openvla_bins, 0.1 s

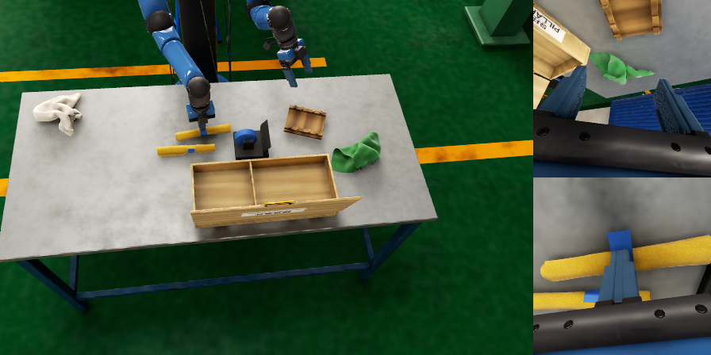R -243 -191 1702, -7 48 87, 96 -21 20, 0. L 120 -357 1595, 35 70 61, 61 -67 42, 80. Base. Camera 2312, 8 -48 -88

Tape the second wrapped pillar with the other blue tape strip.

128 130 127 128 128 128 0 128 128 128 128 128 128 218 128 128 128
